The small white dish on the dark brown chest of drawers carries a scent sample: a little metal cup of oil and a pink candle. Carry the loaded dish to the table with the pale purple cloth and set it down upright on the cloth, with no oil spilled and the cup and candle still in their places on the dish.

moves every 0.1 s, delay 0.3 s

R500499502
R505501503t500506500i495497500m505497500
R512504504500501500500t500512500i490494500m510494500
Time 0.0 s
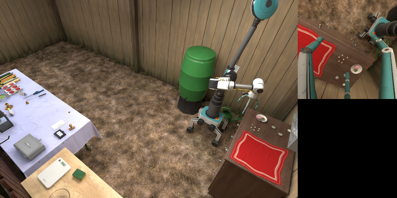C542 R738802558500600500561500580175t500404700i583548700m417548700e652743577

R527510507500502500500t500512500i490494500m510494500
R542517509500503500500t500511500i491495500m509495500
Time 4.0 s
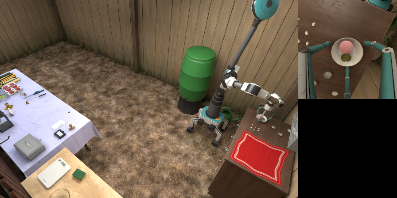C542 R807857571500600500576500565121t500433700i558534700m442534700e729741555

Rt500511500i490494500m510494500
Rt500511500i490494500m510494500
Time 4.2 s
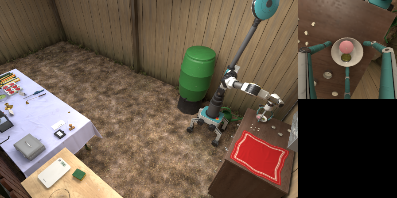C542 R807857571500600500576499565121t500433700i558533700m442534700e730741555

Rt500502500i496498500m504498500
Rt500506500i492495500m509495500
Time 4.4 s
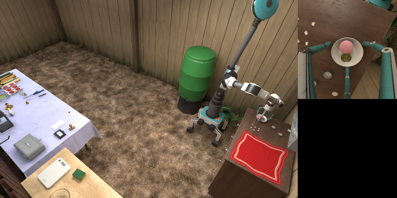C542 R807857571500600500576499565111t500438700i553531700m447531700e730741555

Rt500510499i486492499m515492499
Rt500511499i486492499m515491499
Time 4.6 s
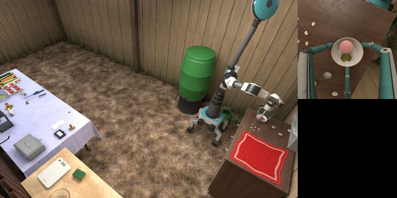C542 R807857571500600500576500565103t500442700i550529700m450529700e730741555

Rm514492499
hold
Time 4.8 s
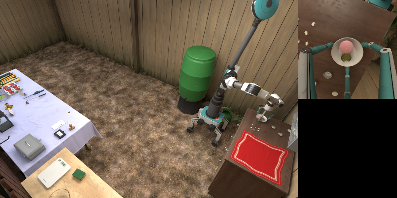C542 R807857571500600500576499565102t500442700i549528700m451529700e730741555

hold
R499495502
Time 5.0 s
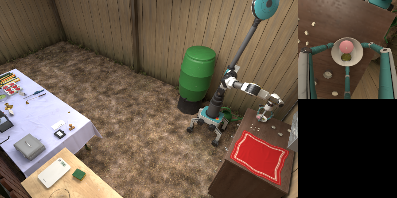C542 R807857571501600500576499565100t500443699i548528699m451528699e730741555

R499489502
R500478502
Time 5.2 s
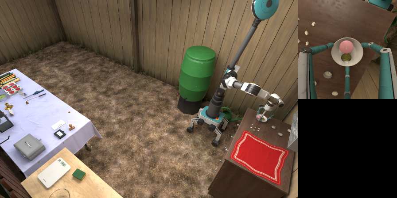C542 R807856571501600500576499565100t500443699i548528699m451528699e729741555

R500467501499500500500e489492502
R500457501
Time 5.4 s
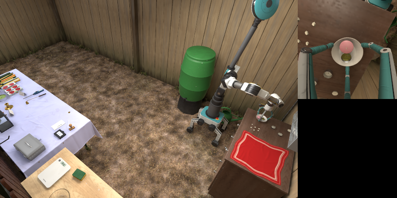C542 R807856571501600500576499565099t500444699i548528699m452528699e729741555

R500454501
R500459502
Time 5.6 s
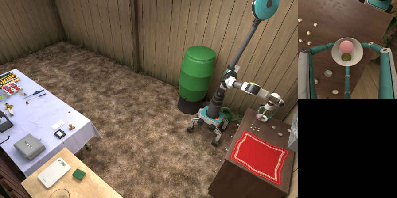C542 R807853571500600500576499565099t500444699i548528699m452528699e729740555

R500469502
R500481502
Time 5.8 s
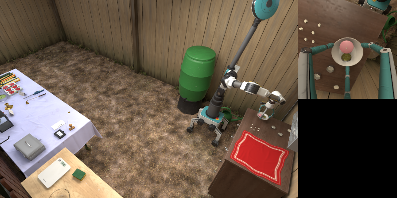C542 R807846571501600500576500565099t500444699i548528699m452528699e726738556

hold
hold
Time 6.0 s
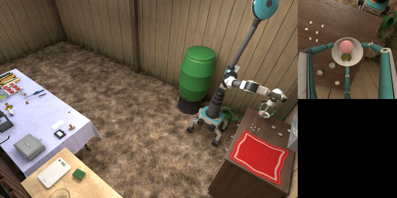C542 R807840571501600500576500565099t500444699i548528699m452528699e724735557

hold
R500498501
